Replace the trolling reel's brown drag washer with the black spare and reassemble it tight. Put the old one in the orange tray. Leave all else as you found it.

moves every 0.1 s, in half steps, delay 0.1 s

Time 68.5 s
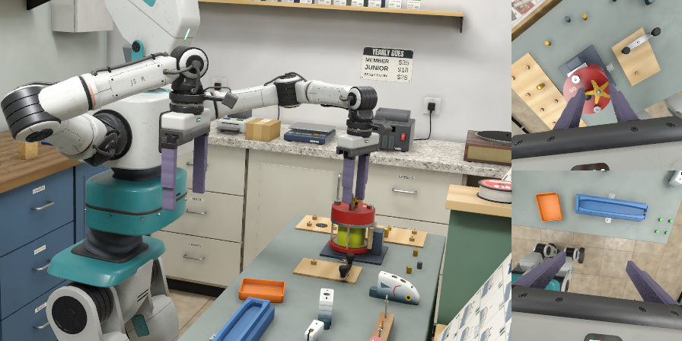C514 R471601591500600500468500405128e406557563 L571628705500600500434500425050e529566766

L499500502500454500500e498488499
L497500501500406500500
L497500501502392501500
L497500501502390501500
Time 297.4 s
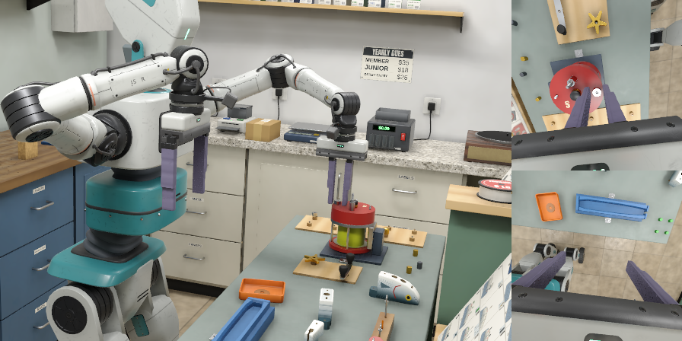C514 R471601591500600500468500405128e406557563 L563634715500600500403500525025e522553776

hold
hold
hold
L500500500500548500500
L500500500500594500500
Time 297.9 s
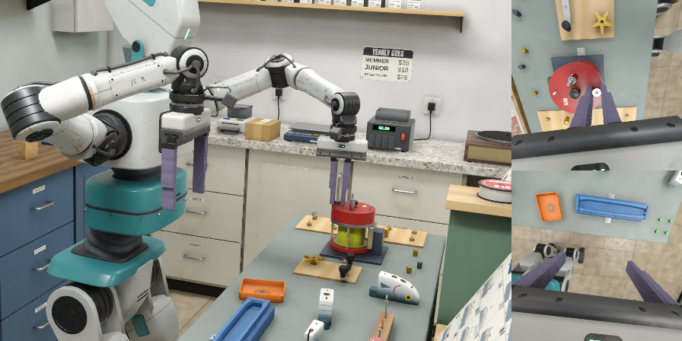C514 R471601591500600500468500405128e406557563 L563634715500600500403500526017e521553776

L500500500500610500500
L500500500500610500500e503510502
L500500500500610500500
L500500500500610500500
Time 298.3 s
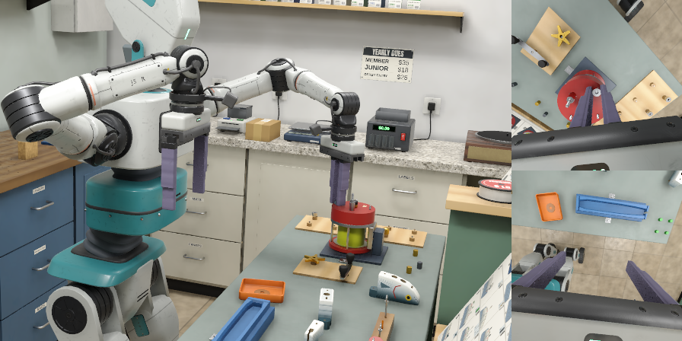C514 R471601591500600500468500405128e406557563 L563634715500600500454500589017e522556777

L500500500500610500500
L500500500500610500500e504510501
L500500500502612501500
L500500500502612501500
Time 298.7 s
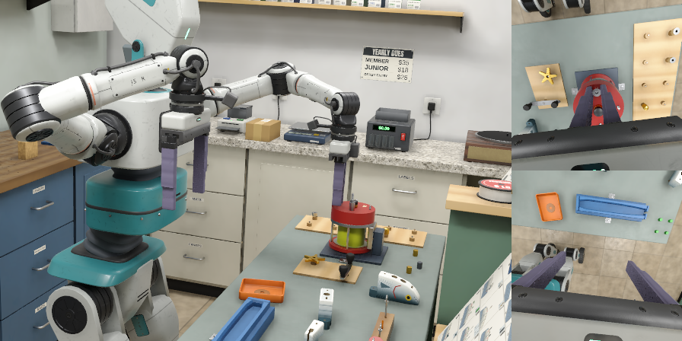C514 R471601591500600500468500405128e406557563 L563634715500600500536500593017e523559778

L500500500500610500500
L500500500500610500500e502506501
L500500500500610500500
L500500500500610500500
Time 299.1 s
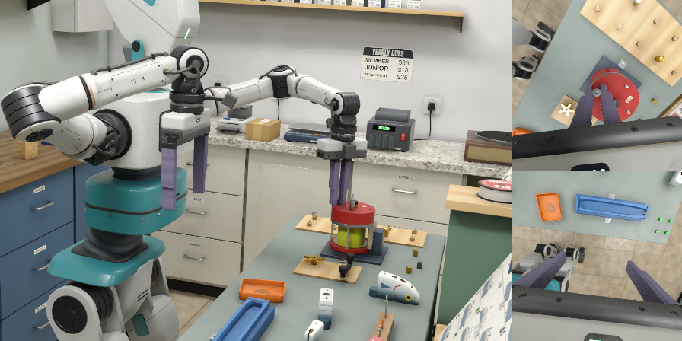C514 R471601591500600500468500405128e406557563 L563634715500600500594500534017e524561779

L500500500500610500500
L500500500500612500500e502508501
L500500500500612500500
L500500500500610500500
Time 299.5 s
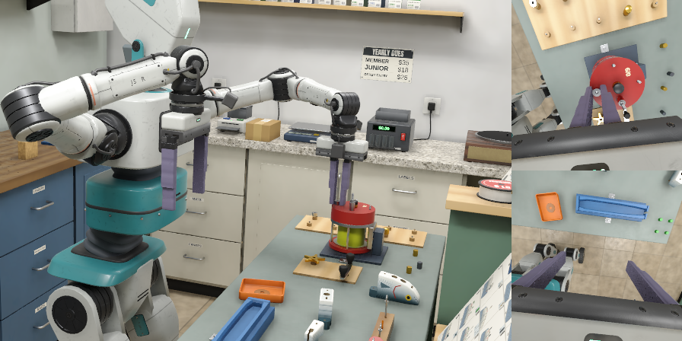C514 R471601591500600500468500405128e406557563 L563634715500600500588500452017e524564779

L500500500500610500500e502502497
L500500500500610500500
L500500500500610500500
L500500500500612500500
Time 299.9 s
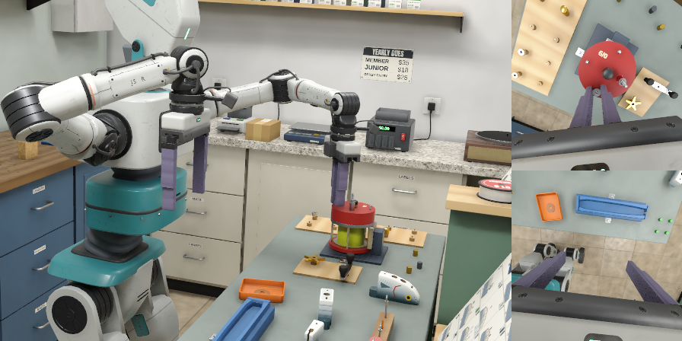C514 R471601591500600500468500405128e406557563 L563634715500600500522500403017e524565779

L500500500500612500500
L500500500500604500500
L500500500500566500500e500500500
hold
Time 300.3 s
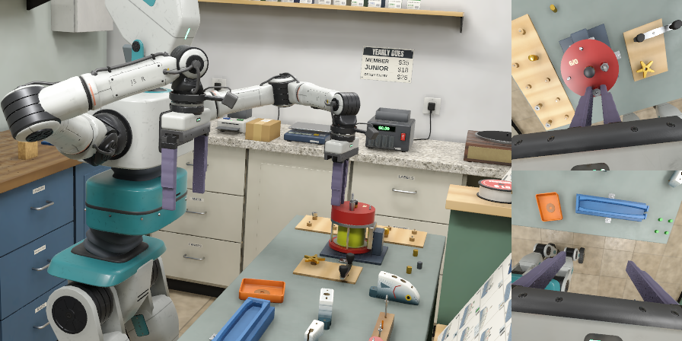C514 R471601591500600500468500405128e406557563 L563634715500600500448500415017e525568780

hold
hold
L500500500500502500510
hold
hold
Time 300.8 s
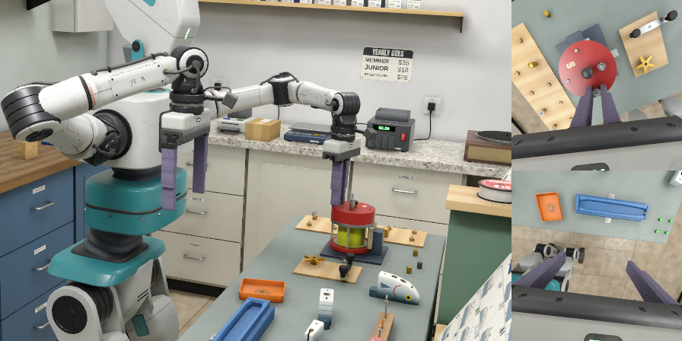C514 R471601591500600500468500405128e406557563 L563634715500600500444500417018e525567780

hold
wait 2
L500488500
L500476500
L500468500
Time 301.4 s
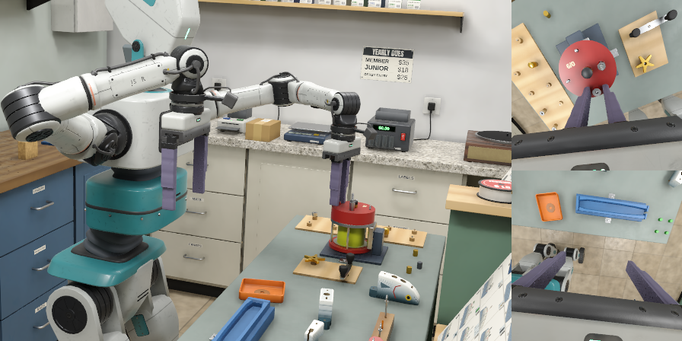C514 R471601591500600500468500405128e406557563 L563634715500600500444500417026e525567780

L501470506500496500500
L503478521502486501500
L506488535500472500500
L507498550500450500500
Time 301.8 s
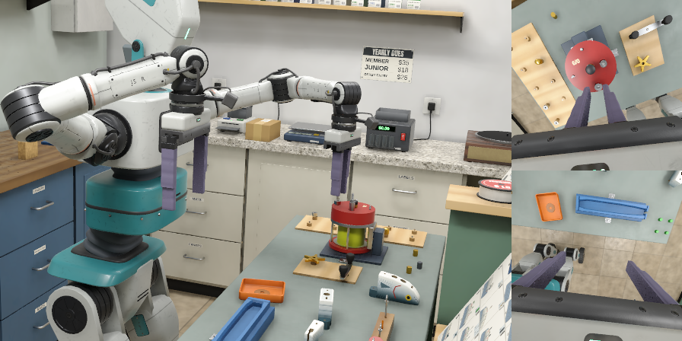C514 R471601591500600500468500405128e406557563 L563627717500600500448500415026e524565780

L510506562500428500500
L513512571500410500500e476500544
L515518579500400500500
L514524581500396500500
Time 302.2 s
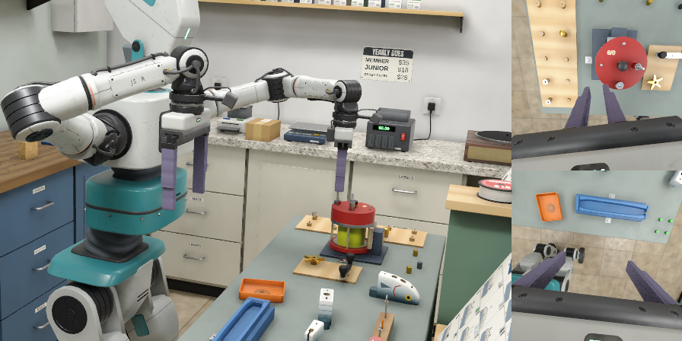C514 R471601591500600500468500405128e406557563 L565628730500600500497500400026e519565789

L513528578502394501500
L513530578502392501500
L513534578500394500500
L514538577500394500500e473512533
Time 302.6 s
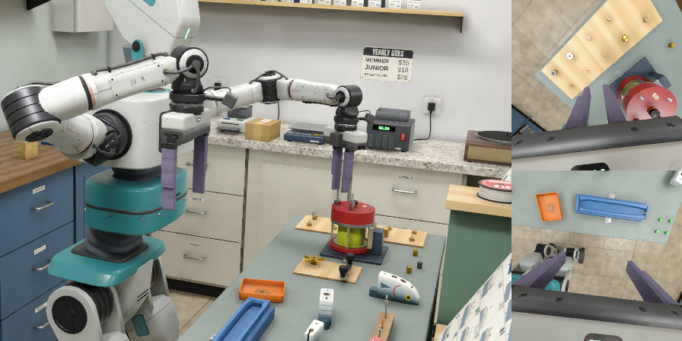C514 R471601591500600500468500405128e406557563 L568632745500600500563500423026e513569799

L513542571500394500500
L511546563501400498500
L508550556503408499500
L507546543500426500500
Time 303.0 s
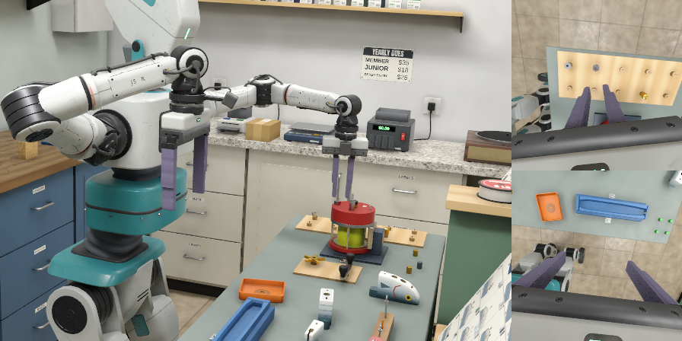C514 R471601591500600500468500405128e406557563 L571641762500600499600500493026e508573805

L506544528500446500500
L503536514501468498500
L501524506501488498500
L501512503
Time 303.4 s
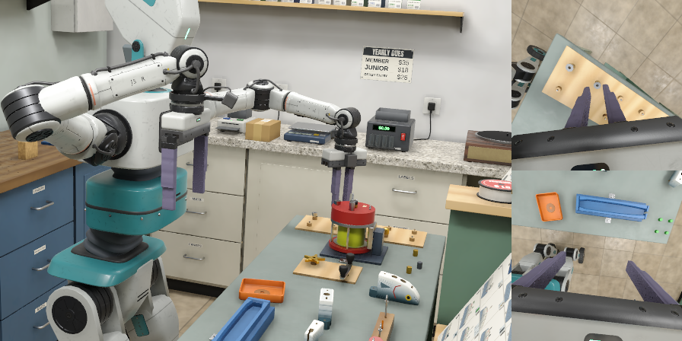C514 R471601591500600500468500405128e406557563 L572652770500600500590500544026e507576807

L499504502500500500500
hold
hold
L501510498
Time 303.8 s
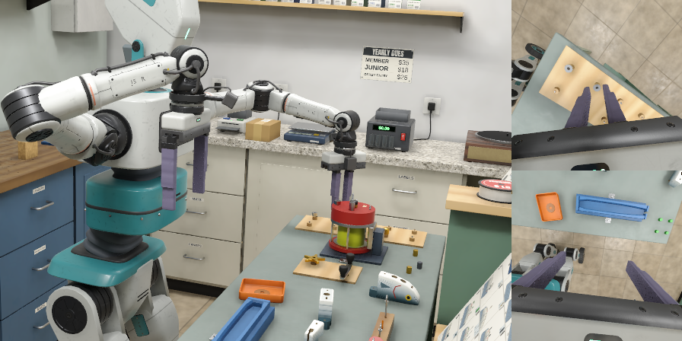C514 R471601591500600500468500405128e406557563 L572654771500600500589500545026e507577807

L500520500
L500524500
L500524500
L500520500
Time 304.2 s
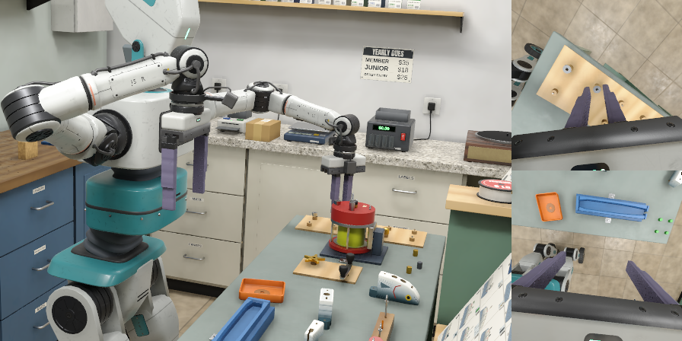C514 R471601591500600500468500405128e406557563 L572658771500600500589500545026e507578807

L500516500
L500510500
hold
hold
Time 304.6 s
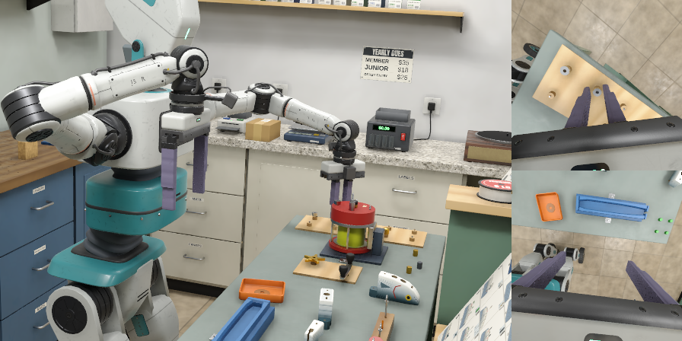C514 R471601591500600500468500405128e406557563 L572661771500600500589500545026e508579806

L500500500500500500482
hold
hold
hold
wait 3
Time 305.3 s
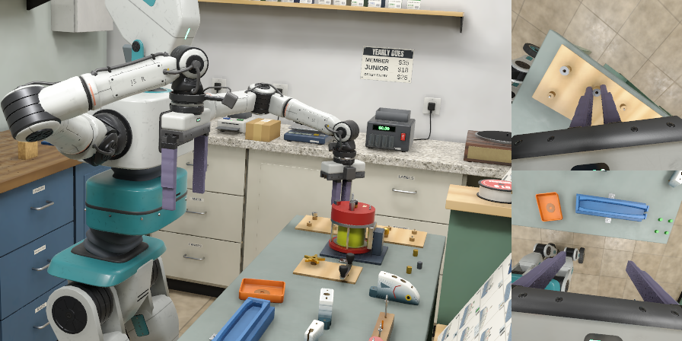C514 R471601591500600500468500405128e406557563 L572661771500600500589500545017e508579806

hold
L500486500
L501474498500498500500
L501460496500484500500e497484501
L501452488500464500500e503478495
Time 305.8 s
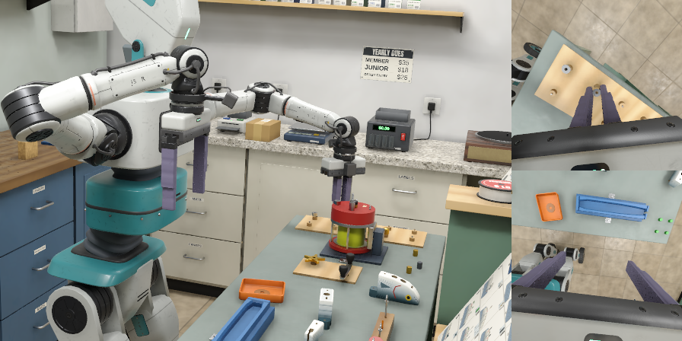C514 R471601591500600500468500405128e406557563 L572657770500600500588500547017e507578807

L503448473500438500500
L503448463500414500500
L502450453499402502500
L504452447499396502500
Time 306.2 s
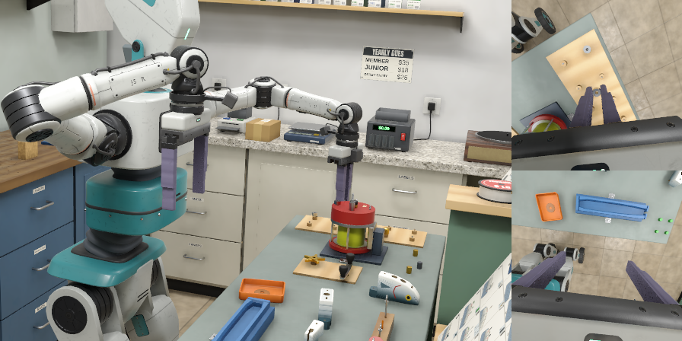C514 R471601591500600500468500405128e406557563 L573646764500600500552500586017e509574805

L506458444502394501500
L506460440500394500500e522472467
L505462438500394500500e523468462
L506464437500394500500
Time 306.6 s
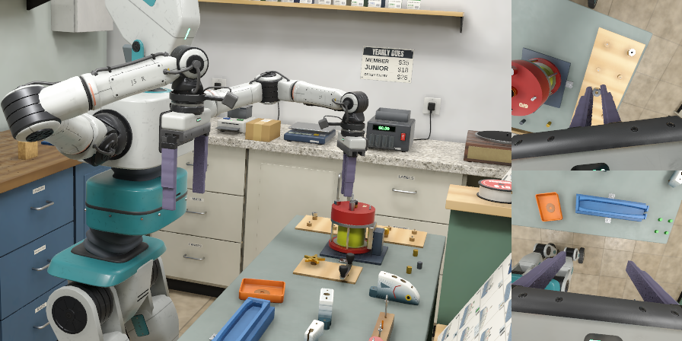C514 R471601591500600500468500405128e406557563 L574636751500600500474500597017e514569798

L506468437500396500500
L507470435500396500500
L505474434500396500500
L505478434500400500500e518474452
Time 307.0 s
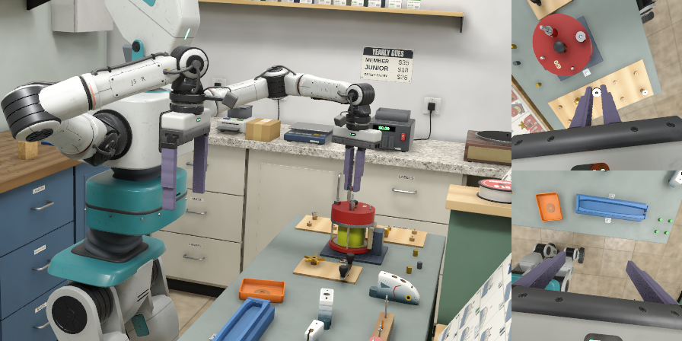C514 R471601591500600500468500405128e406557563 L575629737500600500412500548017e519563789

L505484441500414500500
L504490450500430500500
L504500462498456499500
L502508472498480499500
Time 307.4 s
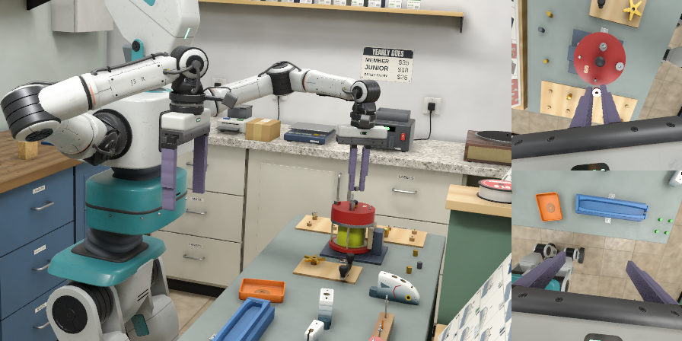C514 R471601591500600500468500405128e406557563 L576626724500600500400500490017e523559778

L500516486500492500500
L501520496
L502520501
L502518501
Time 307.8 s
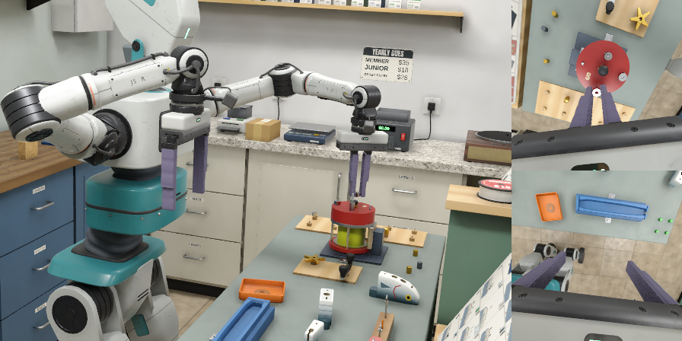C514 R471601591500600500468500405128e406557563 L576629721500600500401500484017e524560775

L500516500
L500516500
hold
L500502500
